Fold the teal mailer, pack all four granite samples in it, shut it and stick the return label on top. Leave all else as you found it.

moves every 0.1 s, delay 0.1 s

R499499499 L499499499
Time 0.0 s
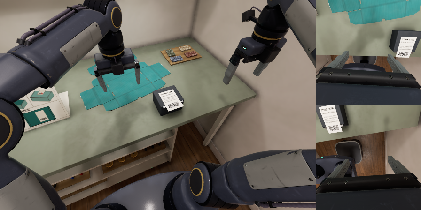C551 R570575343500600500594500533110e569532266 L469590348500600500594500533110e442536275 E481551

R499496499 L499497499
R499489499e500491500 L499490499e500491500
R500481498e500482500 L500481498e500482500
R500476498e500477500 L500475498e500477500
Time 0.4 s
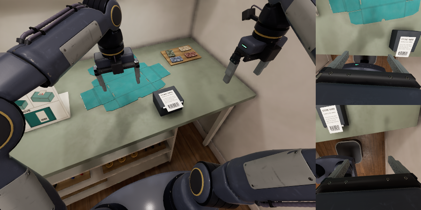C551 R570575343500600500594500533110e569533267 L469589348500600499594500533110e442537275 E481551

R499475498e500478500 L500475498e500478500
R499476499e500478501 L499477499e500478500
R500483499e500479499 L499483499e500479500
R500492499e500487499 Le500487500
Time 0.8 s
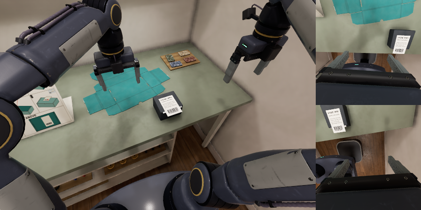C551 R570574343500600500594500533110e569533267 L469589348500600500594500533110e442537275 E481551

hold
hold
hold
hold
B500499500
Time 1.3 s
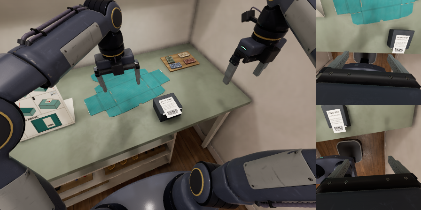C551 R570576343500600500594500533110e569532266 L469590348500600499594500533110e442536275 E481551

B504493502
B511482504
B519469507
B524459509
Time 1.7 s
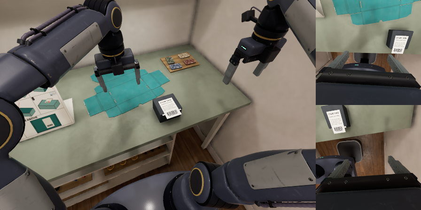C551 R570575344500600500594500533110e570532268 L470590349500600500594500533110e443536276 E481551

B529452511
B531448512
L500499500 B531448512
R499499498 B529452511
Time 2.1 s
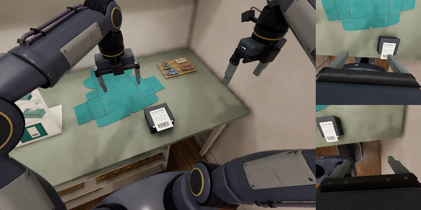C551 R570576343500600500594500533110e571532269 L469590348500600499594500533110e444536277 E481551

B524459510
B517470507
B510482504
hold
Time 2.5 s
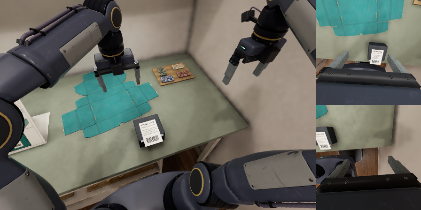C551 R570576343500600499594501533110e568532265 L469590348500600499594501533110e441535274 E481551

hold
hold
hold
hold
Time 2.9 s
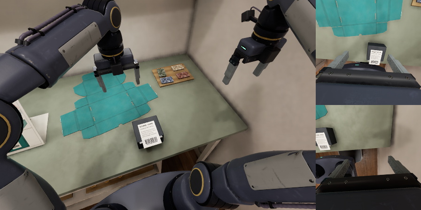C551 R570575343500600500594500533110e569532267 L469590348500600500594500533110e442536275 E481551

hold
hold
E501500
E515495
E538486
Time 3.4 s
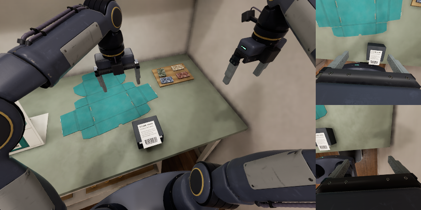C551 R570576343500600500594500533110e569532266 L469590348500600500594500533110e442536275 E481551

E558479
E561478
E543485
hold
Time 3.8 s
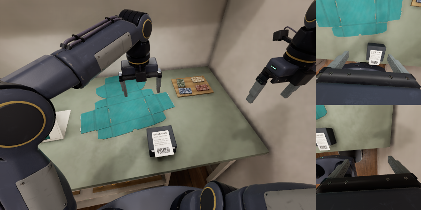C547 R592577325500600500599500512110e574533250 L495591352500600500599500512110e452537286 E493547

hold
hold
hold
hold
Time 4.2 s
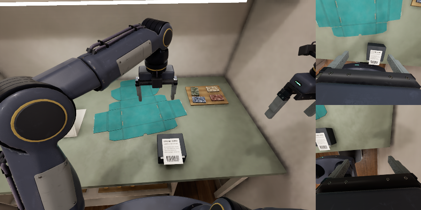C546 R596577320500600500600500507110e575533246 L501591351500600500600500507110e455537288 E496546

hold
R485512509500499500494 L488509499500499499494
R470524520500498501488 L477519500500498499488
R463529525500498501500 L471523501500498499500
R463529525500498501482 L471522501501498499482
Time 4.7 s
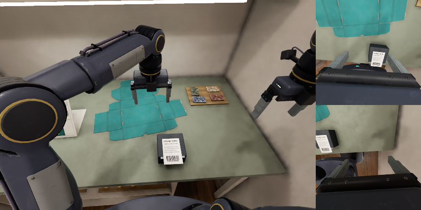C546 R589584326499600499600501509103e576533248 L495597352500600499600500509109e452536287 E496546

R463529524500497501500 L471522500501498499500
R464529523500497502494 L472522499500497499494
R465528523501498502500 L472522500500497498500
R464529525501498502494 L472522501501498498494
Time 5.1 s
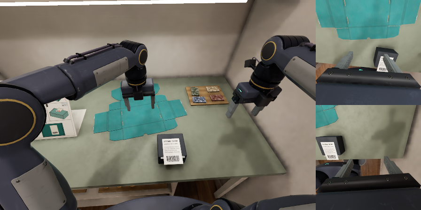C546 R574597336497600499599503512086e579533257 L483607352502600500599498512086e445536285 E496546

R463529525501498501500 L472522500501498499500
R464530525500498501494 L472522500500498499494
R465529524500497501500 L472522500500498499500
R464529524500497502494 L472523500500497499494
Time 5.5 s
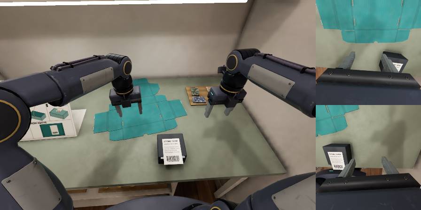C546 R559609347496600498599504515074e581535271 L472616353504600500599496515074e440536283 E496546

R464528524501498502500 L472522500500497499500
R464529524501498502494 L472522500501498499494
R465528524501498501500 L472522500501498499500
R465529524500498501494 L472522500500498499494
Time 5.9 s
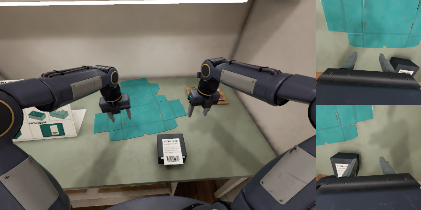C546 R542623359494600498598506519062e578541292 L459627353506600501598494519062e435537283 E496546

R465529525500497501500 L472523500500498499500
R465530525501497502494 L473523500501497499494
R465529524501498502500 L473522500501497499500
R466527522501498501500 L474520500500498499500
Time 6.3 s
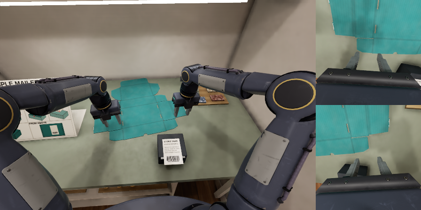C546 R529635368492600498597508522050e574547305 L448636353508600502597492522050e432538285 E496546

R479516514 L484513500
R494505504
R501499499 L500499498
R501499499500500501500
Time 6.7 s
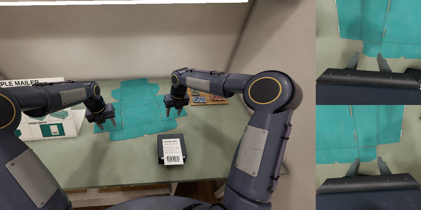C546 R522641373492600498597508524050e568552314 L443641354509600502597491523050e430539287 E496546

hold
hold
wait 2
R501499498
L501498499
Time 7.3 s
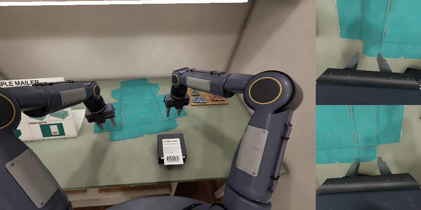C546 R522641373491600498597509524050e568552314 L443641354508600502597491523050e430539287 E496546

R501498498
hold
R500499499
hold
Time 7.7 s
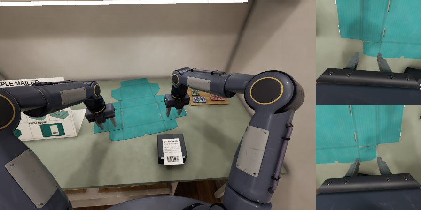C546 R522640373491600498597509524050e568552314 L443640354508600502597491523050e430539287 E496546

R501512499 L501512498
R502534499 L502534498
R503546499e500518518 L502545499
R502540500e500517516 L501540499500499500500
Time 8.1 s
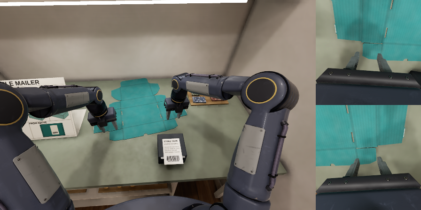C546 R522650373491600498597509524050e568554317 L443650354508600502597492523050e430541290 E496546

R500524499e500511510 L501525499
R500510498
L500502499
hold
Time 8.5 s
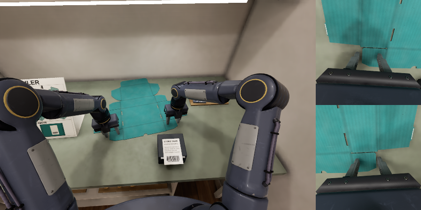C546 R523658373492600499597508524050e568558321 L444658354508600502597492524050e431545297 E496546

hold
R496501497 L505500500
R493499495 L508499500500501499500
R494499489499502501500 L510498499501503499500
R501499483500505501500 L507498497501505499500
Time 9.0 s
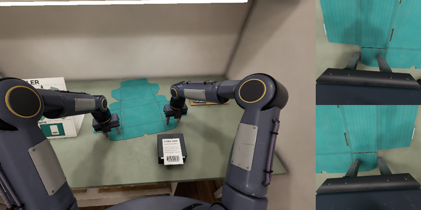C546 R522658373492600498597508524050e567558320 L445658354508600502597492524050e432545297 E496546

R504499477500507501500 L507498496501506499500
R505498474499507501500 L508498496500507499500
R504499476499507501500 L508498497500507499500
R503498480500506502500 L507497498500506498500
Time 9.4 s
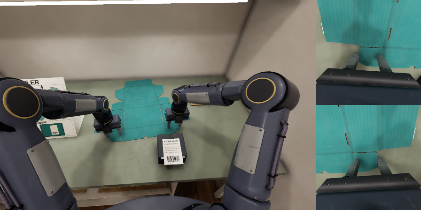C546 R524658365493600499598507516051e569554316 L446658352507600501598492516051e432544296 E496546

R500491487500503504500 L506491498501504496500
R497484494499501507500 L506484499501502493500
R492477497498500513500 L509477500501501487500
R488472498498500517500 L512473501502500482500
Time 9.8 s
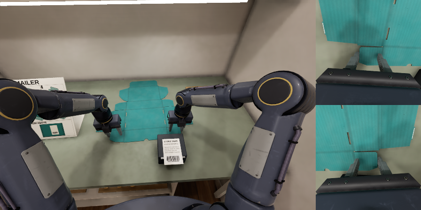C546 R525655360488599499599512510051e572550311 L448655352512599501599488510051e430543294 E496546

R482471498498500518500 L518471501503500482500
R475473497499500517497 L525473502502501484497
R466479496499499513500 L534480502501501488500
R458487495499499509492 L542487503501500491492
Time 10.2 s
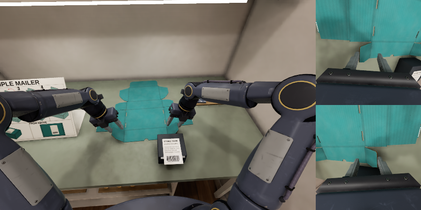C546 R519642360465594497593535509051e579549306 L454642353535594504593465510051e423542288 E496546

R455502495499499507500 L546501504501500492500
R458516495499500507500 L543517503500501493500
R471532497499500505500 L530532502500500495500
R480534498500500505500 L520534502501500496500
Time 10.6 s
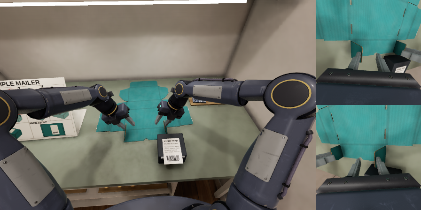C546 R504642358458591495590542509043e575551311 L469642355542591504590458509043e425543292 E496546

R491524497 L509523499501500496500
R498513498501500503500e506511509 L503512498
R501505499 L500505498
R503499499500500500504 L498500499500500500504
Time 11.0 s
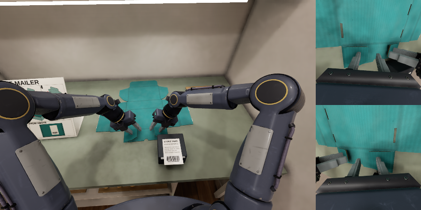C546 R498652357454589496588546509043e575557316 L475652355546589505588454509043e425548298 E496546

R509479501500500493500 L491479500499500506500
R516460506502500487507 L483459502499500513507
R520457518505501485500 L477456514502499516500
R520469534507502486500 L473468529504498515500
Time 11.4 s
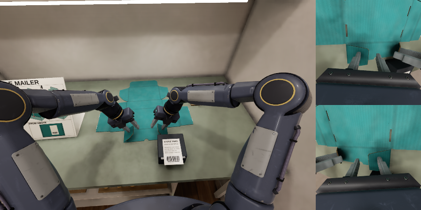C546 R503642359464593498593536510050e572550310 L470642356536593504593464509047e429542291 E496546

R515487550510502491500 L475487546507498511500
R510498559513502494500 L479498557510498508500
R507504561514503496500 L481504559512498506500
R506504561515503497500 L481504558513498506500
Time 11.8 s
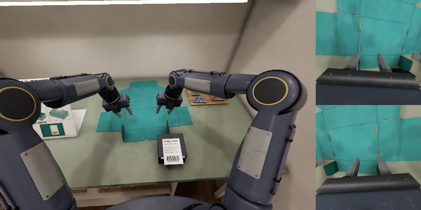C546 R509638377475596510597523511050e567551313 L461637373522597513597476509050e432544297 E496546

R506504562515503497500 L480505560513497506500
R506504562515502497500 L482504559513497506500
R506504562515502497500 L482504559513498506500
R506504562516503497500e486528523 L482504559513498506500
